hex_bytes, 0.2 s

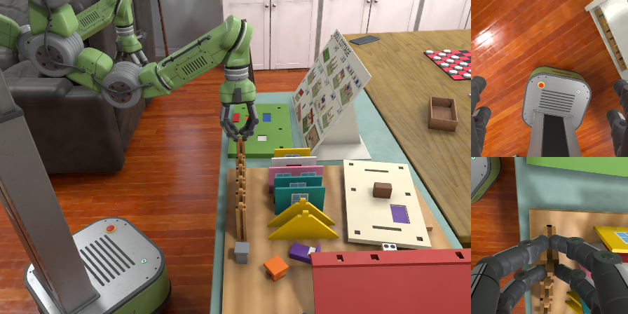R -13 535 882, 1 99 -14, 100 0 7, 0, tips 18 -7 146, 18 7 146, -18 12 147, -18 -12 147. L -405 552 1365, 0 100 0, 82 0 -57, 126, tips 18 74 147, 18 -74 147, -18 -74 147, -18 74 147. Base. Camera 679, -2 57 82, 100 4 0

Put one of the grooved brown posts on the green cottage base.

8AF84C7997E5802746FFF800800800800800800800800800800800800800800800800800800000800800800800800800800800800800800800800800800
